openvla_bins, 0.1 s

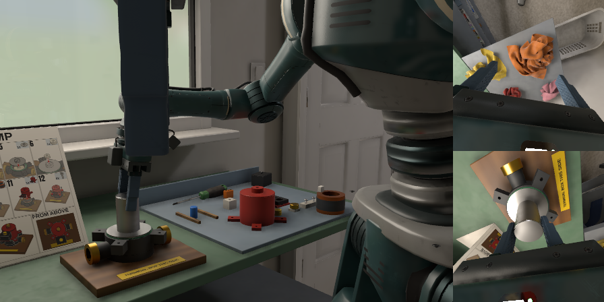R -206 105 928, -12 99 10, 50 15 -85, 46. L -46 -20 278, 0 99 17, 12 17 -98, 110. Base. Camera 393, 0 -99 -17

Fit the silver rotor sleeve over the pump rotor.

128 128 128 128 128 128 200 128 128 128 128 128 128 255 128 128 128
